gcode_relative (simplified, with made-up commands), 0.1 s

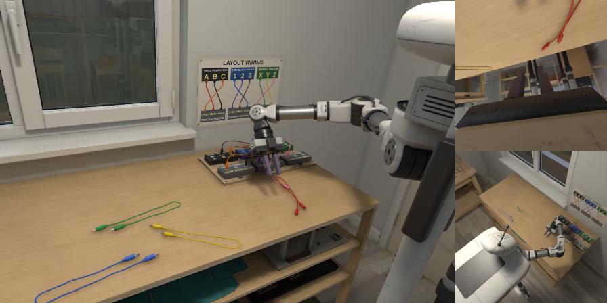R 650 38 121, -69 8 -72, -11 -99 0, 26. Base. Camera -75 671 616, 78 -47 -41, -49 -87 7

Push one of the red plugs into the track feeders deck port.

G91 G1 X-7.4 Y-5.2 Z-12.6 A-0.1 B1.6 C0.6 S26.0
